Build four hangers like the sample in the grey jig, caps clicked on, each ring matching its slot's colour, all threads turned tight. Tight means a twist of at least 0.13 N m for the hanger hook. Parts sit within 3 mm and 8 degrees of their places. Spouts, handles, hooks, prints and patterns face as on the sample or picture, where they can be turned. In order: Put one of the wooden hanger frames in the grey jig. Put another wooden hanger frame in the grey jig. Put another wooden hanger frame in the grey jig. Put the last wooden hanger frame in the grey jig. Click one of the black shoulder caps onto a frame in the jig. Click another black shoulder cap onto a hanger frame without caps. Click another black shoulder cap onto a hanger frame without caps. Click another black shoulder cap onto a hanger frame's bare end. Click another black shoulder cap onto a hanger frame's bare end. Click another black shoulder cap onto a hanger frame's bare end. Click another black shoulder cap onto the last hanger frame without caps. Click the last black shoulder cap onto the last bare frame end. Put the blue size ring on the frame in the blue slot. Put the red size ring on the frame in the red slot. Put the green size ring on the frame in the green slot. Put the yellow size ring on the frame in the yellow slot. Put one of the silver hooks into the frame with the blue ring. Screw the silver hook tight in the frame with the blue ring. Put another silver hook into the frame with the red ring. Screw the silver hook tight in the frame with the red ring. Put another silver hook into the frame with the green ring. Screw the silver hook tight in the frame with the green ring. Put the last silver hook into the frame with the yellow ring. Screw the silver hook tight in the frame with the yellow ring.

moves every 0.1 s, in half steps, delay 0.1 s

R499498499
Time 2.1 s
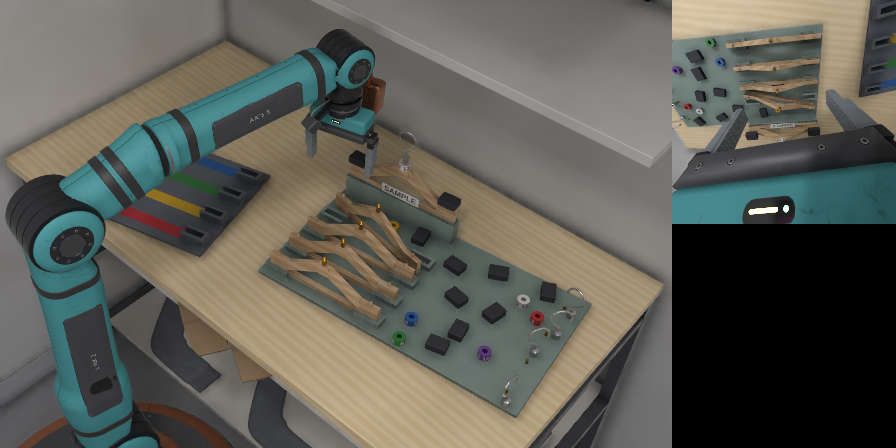C543 R504770574500600500412500548110

R500494500500498500500
R503488503500492500500
R512482513500482500500
R527478527500472500460
R545480543500464500460
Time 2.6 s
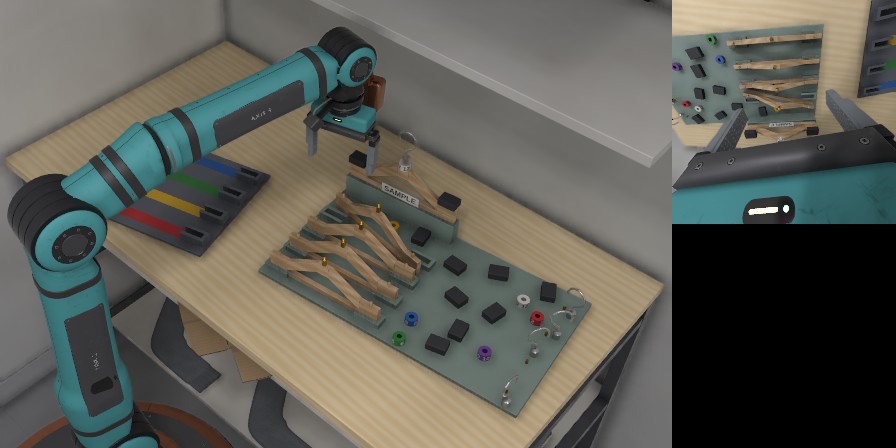C543 R504769574500600500410500544110

R560486554500458500460
R562498557500454500460
R500498500500500500468
hold
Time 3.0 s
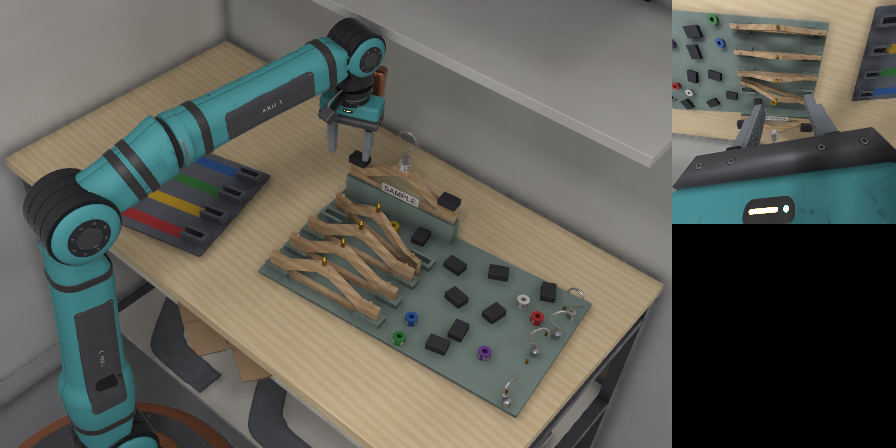C543 R508767578500600500406500534045

hold
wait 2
R497502497
R493506493
R491510490
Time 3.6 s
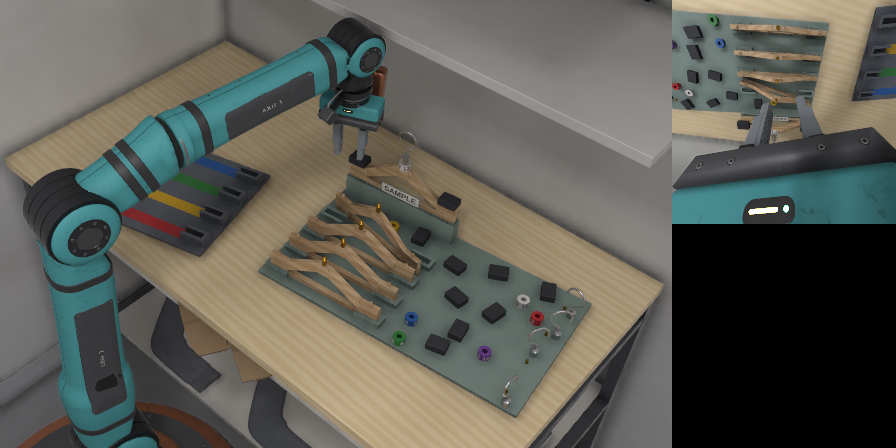C543 R508767578500600500406500534034

R487508485
hold
hold
hold
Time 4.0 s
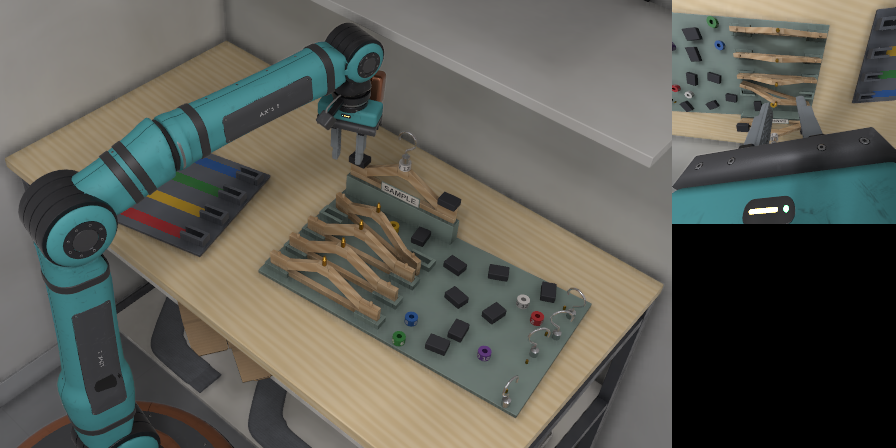C543 R507769576499600500406500534034

hold
R497506500500496500500
R497520500500490500500
R499544499500478500500
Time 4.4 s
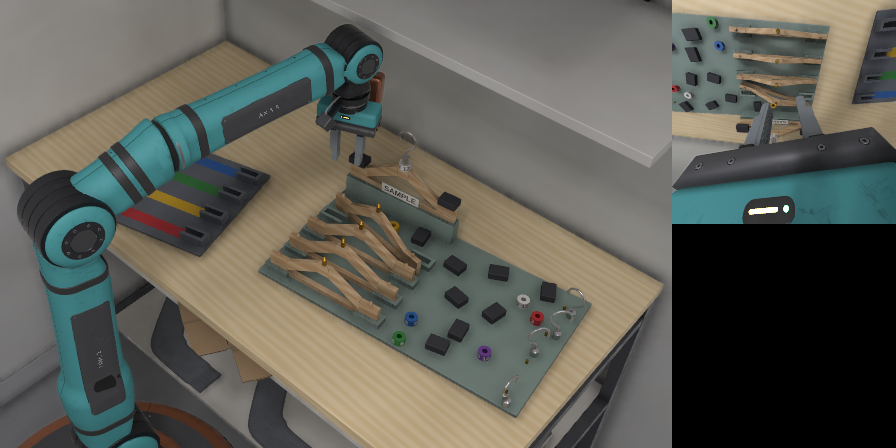C543 R507769576499600500406500533034

R499564499500468500500
R500578500501460499500
R501586501501456499500
R508580509501454499500
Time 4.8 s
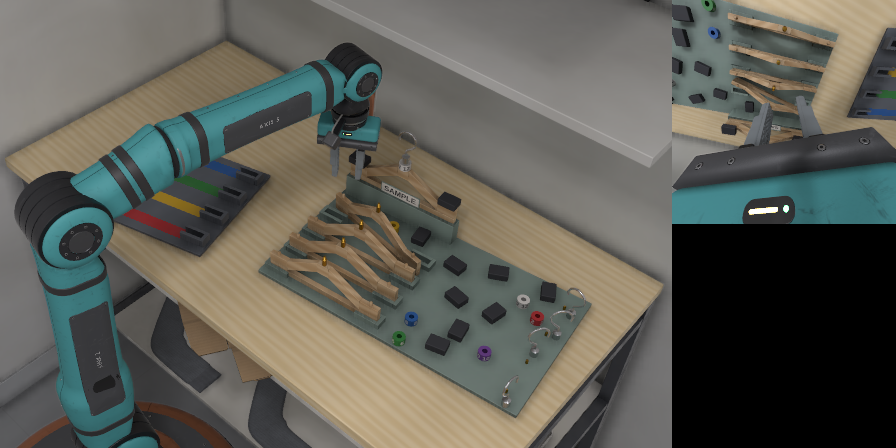C543 R507780576500600500401500515034

R517570519500454500500
R531552531500452500500
R543538542500452500500
R554524551500452500500
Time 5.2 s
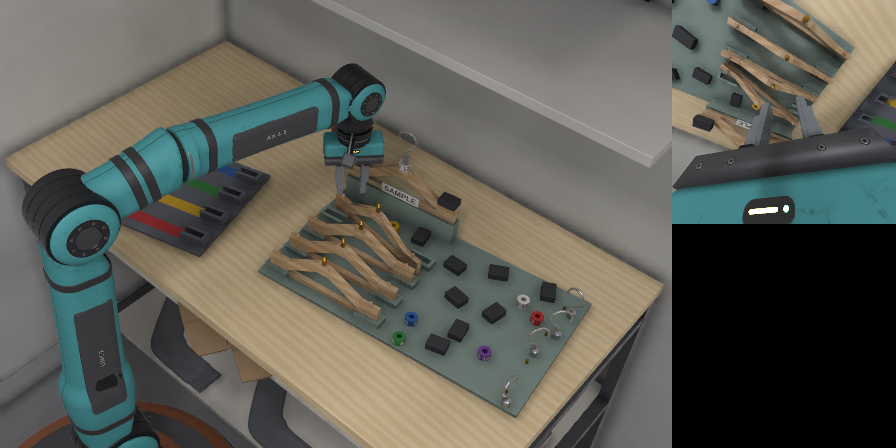C543 R511792580500600500401500488034

R558516555501454499500
R556520552501454499500
R547528546501454499500
R537542534500454500500
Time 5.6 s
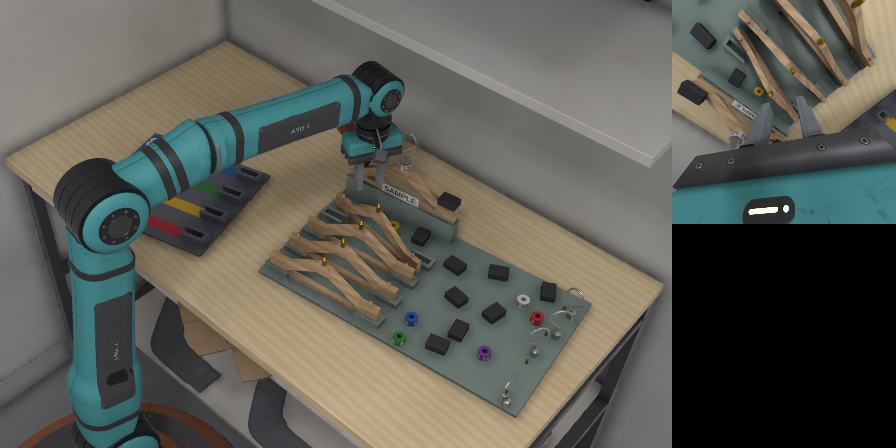C543 R520795589500600500407500462034

R524552524500458500500
R512548513500466500500
R505538506500476500500
hold
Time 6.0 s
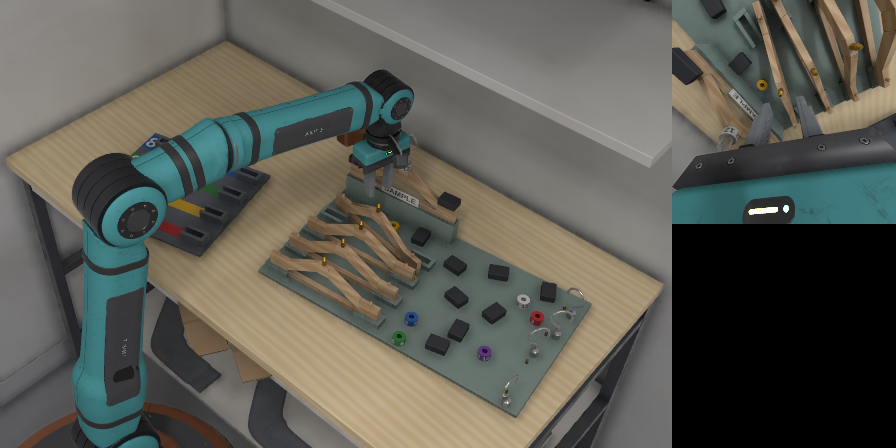C543 R525804593500600500418500442034

hold
R497500500
hold
hold
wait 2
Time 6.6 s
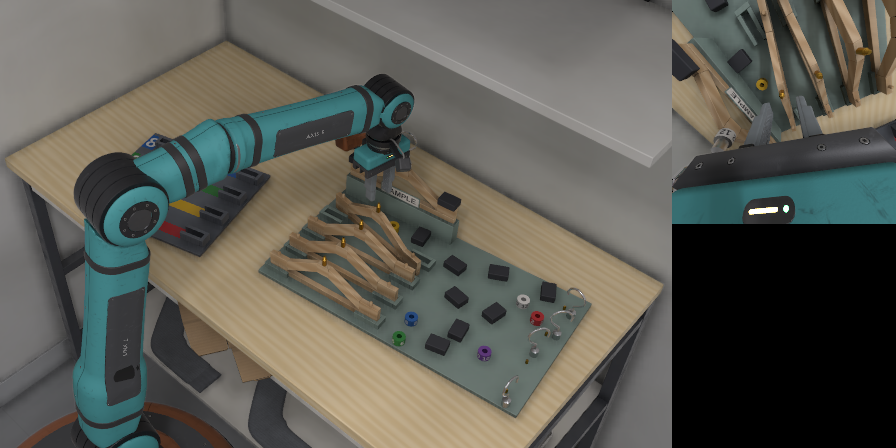C543 R525805593500600500421500439034

R496496498
hold
hold
R496496498
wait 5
R500508500
R501522501501498499500
R503544503
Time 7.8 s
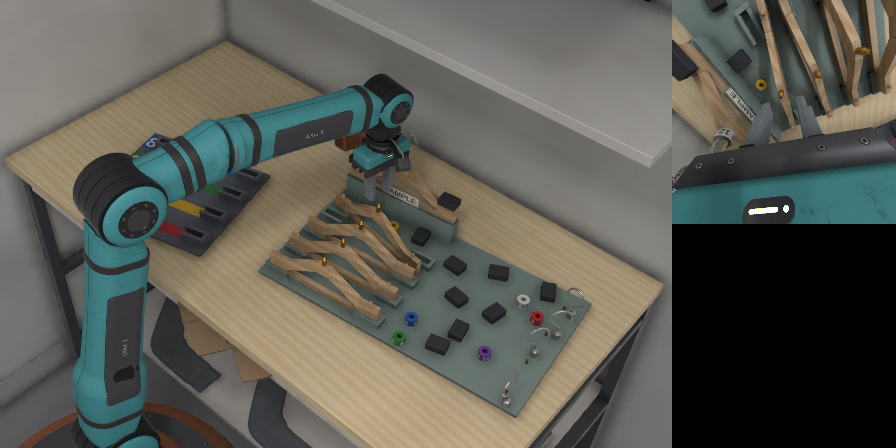C543 R525806593500600500421500439034

R503560503
R501572501
R500574500
R500564500
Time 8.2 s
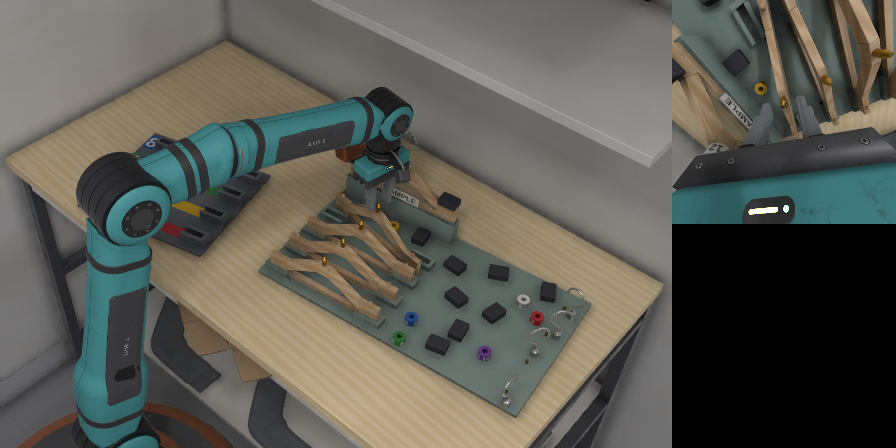C543 R526815593500600500421500439034

R497548500
R497528500
hold
hold
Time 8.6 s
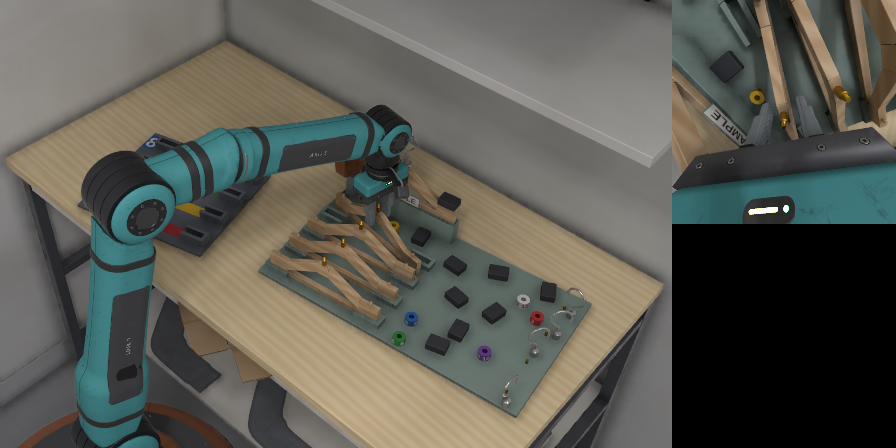C543 R526824593500600500421500439034

hold
R499498499500500500466
hold
hold
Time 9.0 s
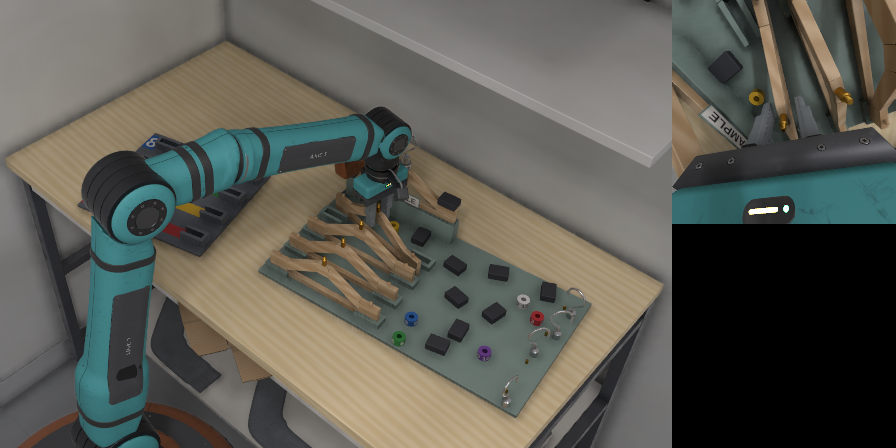C543 R526825593500600500421500439019

hold
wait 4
R497482500
R496466501
R484446509500496500500
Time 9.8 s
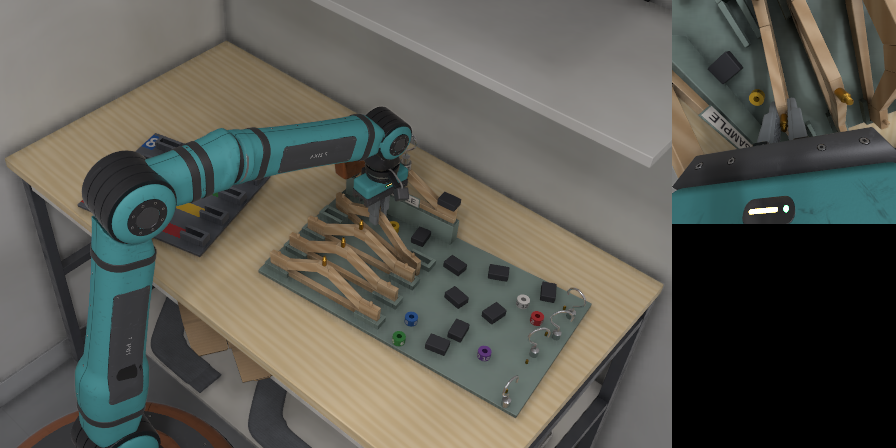C543 R526824593500600500421500439011

R467438520499492501500
R436444539497488503500
R407454558497486506500
R386468571497486506500
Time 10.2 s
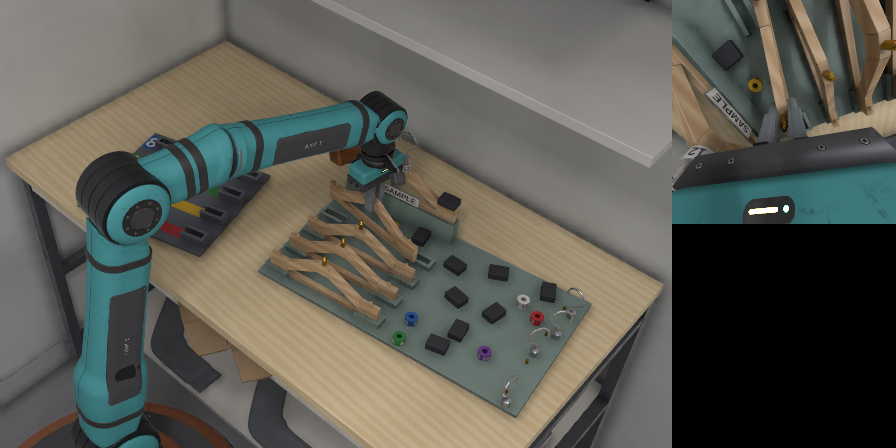C543 R522816596499600500423499436011

R377480576497486506500
R374488579498486504500
R373494580498486504500
R373496580497486506500
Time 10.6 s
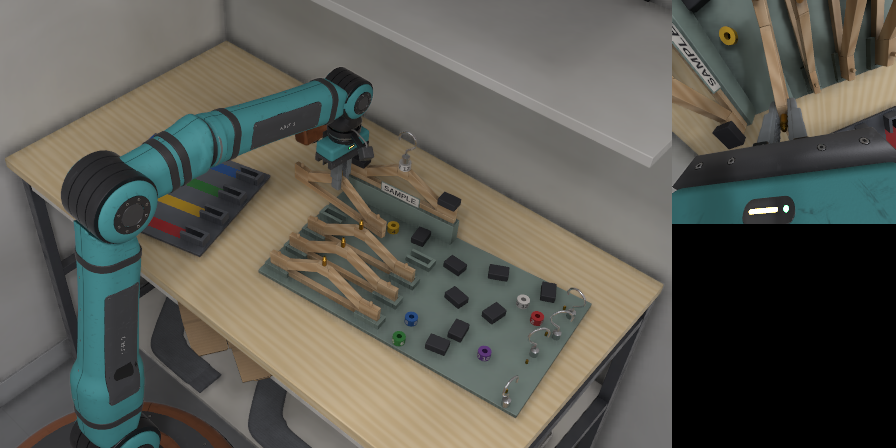C543 R503812608497600497429496430011

R373498580497486506500
R374498582497486506500
R374498582497486506500
R374496582498486504500
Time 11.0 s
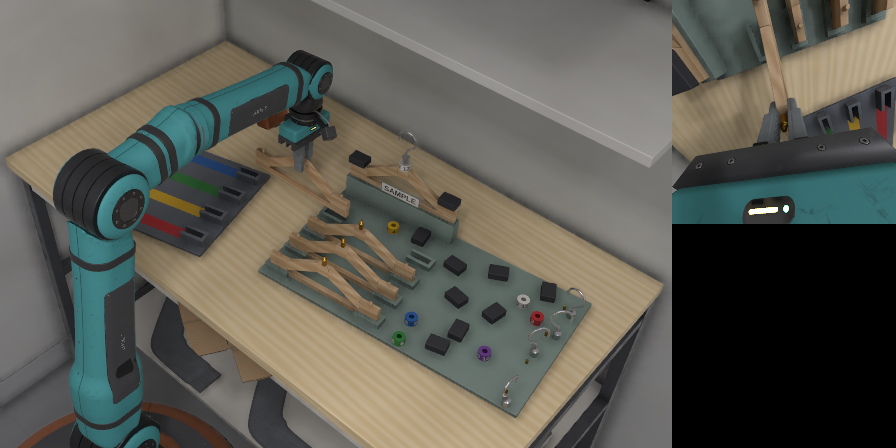C543 R483812622495600495435493425011

R374498579498486504500
R374498579497486506500
R374500579496486504500
R374500582496486504500
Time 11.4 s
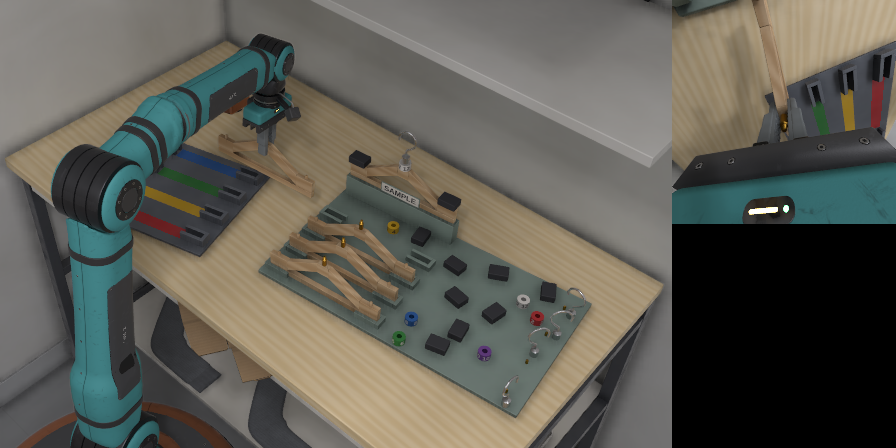C543 R463812635494600493441490420011

R376502580496486504500
R379506578497486506500
R389510571497486506500
R412514555498488504500
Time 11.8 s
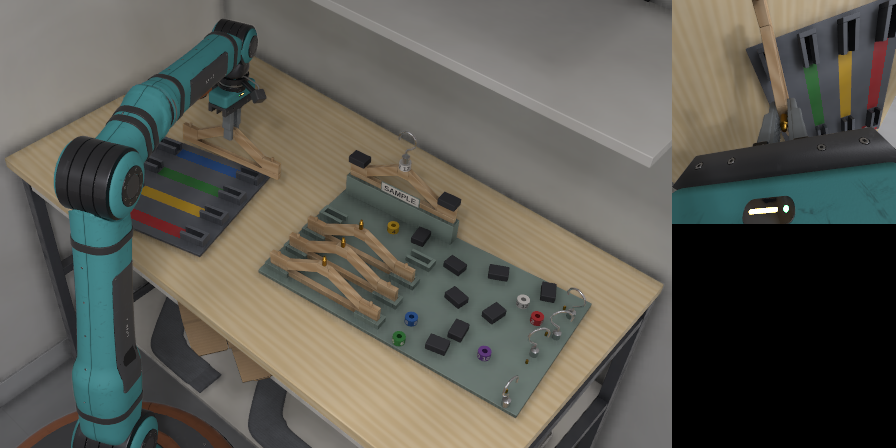C543 R442812649493599489448487416011

R440518538497492503500
R467514520
hold
R496502501501498501500
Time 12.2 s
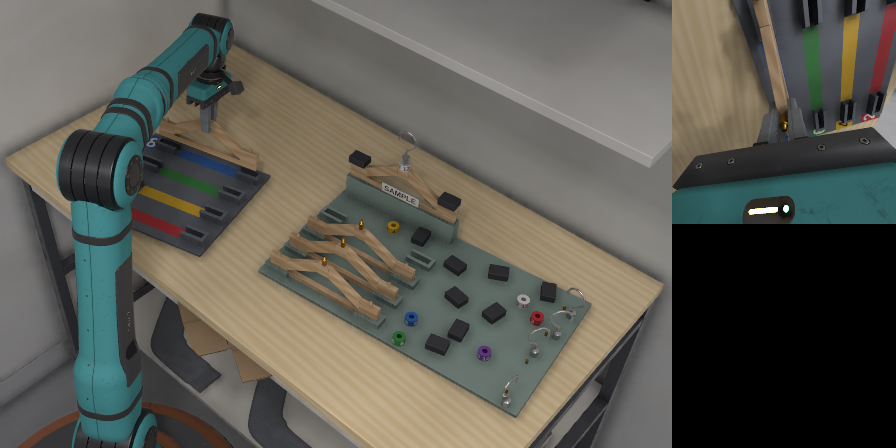C543 R431815657492599487453485413011

hold
hold
hold
hold
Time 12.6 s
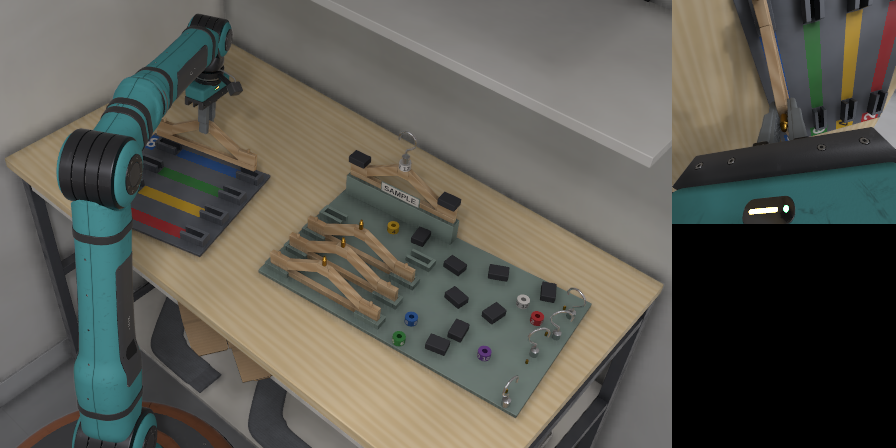C543 R430816657491599488454485413011

hold
hold
hold
hold
R504496496
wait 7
R501504499
R501510499
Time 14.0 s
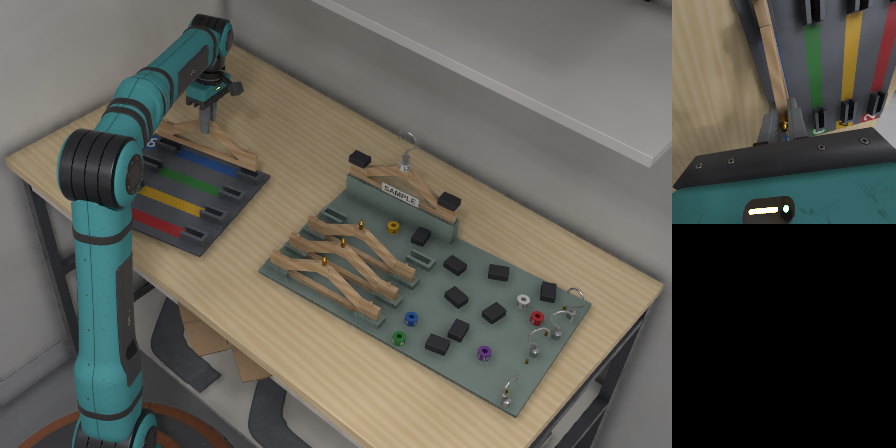C543 R430816657491599488454485413011

R501514499
R501514499500502500500
R501512499
R501508499
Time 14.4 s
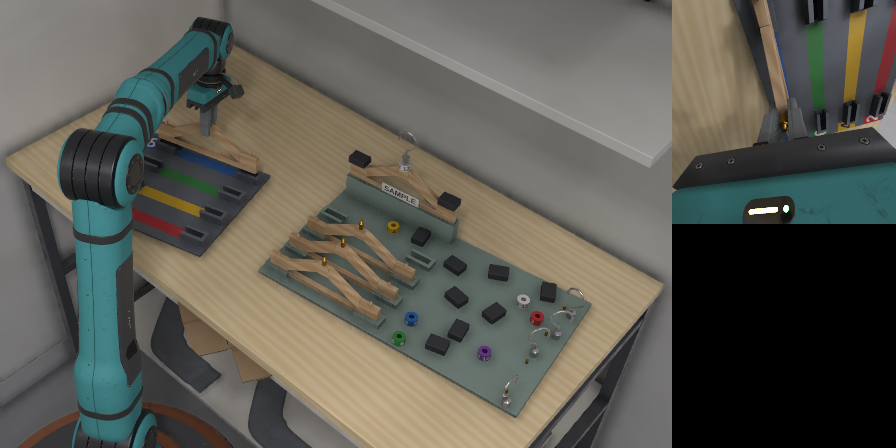C543 R431818657491599488454485413011

R503504497
R503502497499500499500
hold
R500502497499500496500
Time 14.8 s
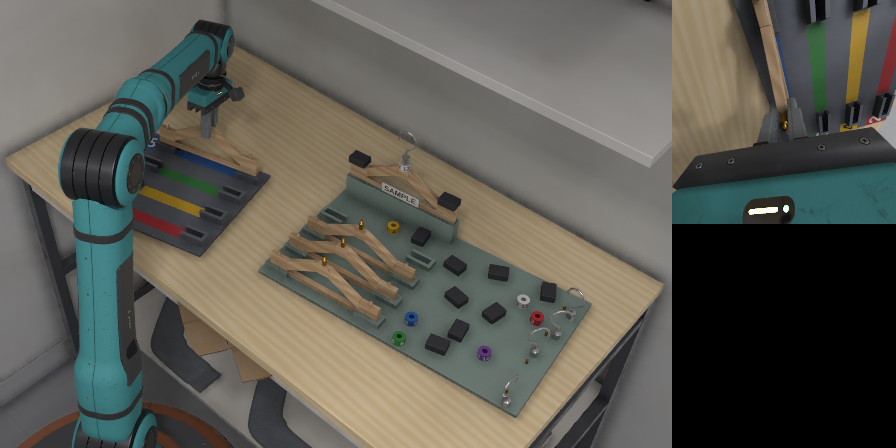C543 R431819657491599487453485413011

R500502500502500496500
R501502501506498495500
R500504497515498492500
R496508490520500490500
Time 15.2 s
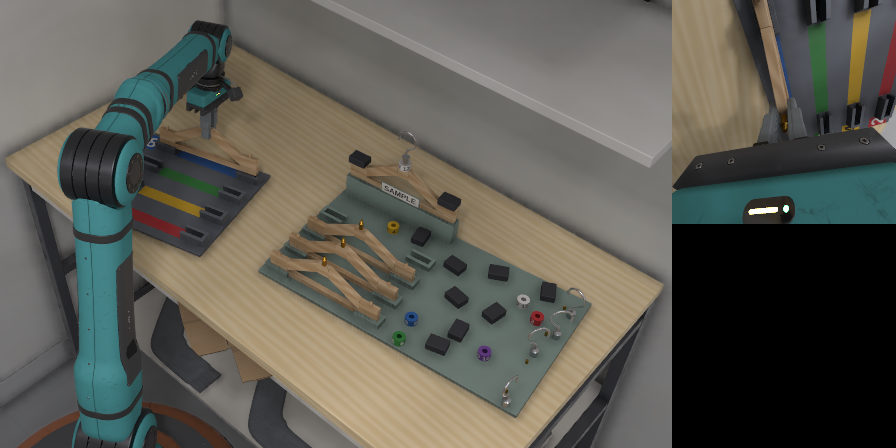C543 R431820657493599487453486413011

R495512488523500490500
R495516488519500491500
R498516491
R497514494
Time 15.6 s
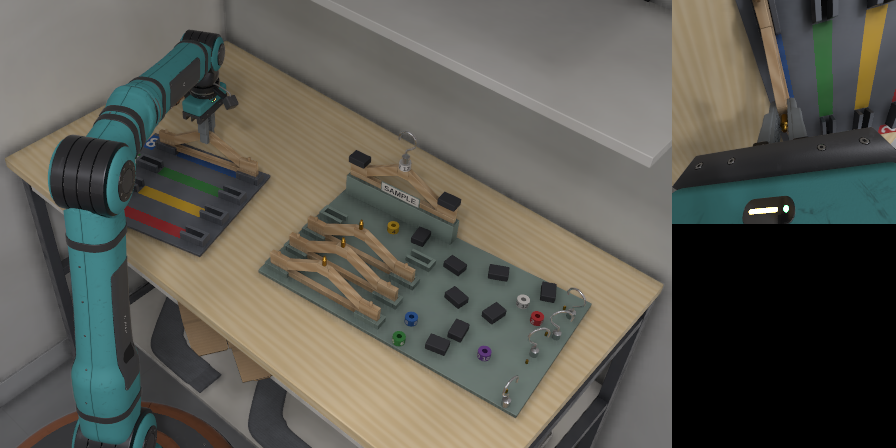C543 R430822656499600498453498412011

R499508496
hold
hold
hold
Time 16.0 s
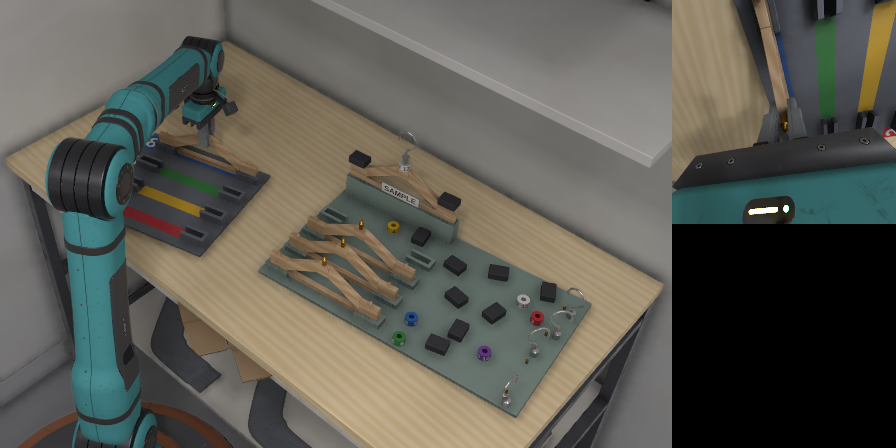C543 R430824656498600501453500412011

R500492497
R500480497
R500466500496500498500
R501454501494500503500
R503448503487500509500
